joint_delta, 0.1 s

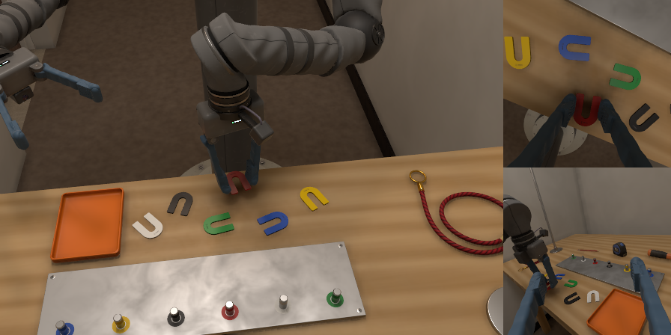R joints -16 27 17 116 120 -61 130, 476 -263 177, 68 73 -7, 73 -68 -2, 124. L joints 37 5 -48 94 145 146 12, 506 15 41, 13 5 -99, 35 -94 0, 34. Camera 1043 20 671, -67 2 -75, 4 100 0

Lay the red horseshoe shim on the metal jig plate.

L506495505487505493493498
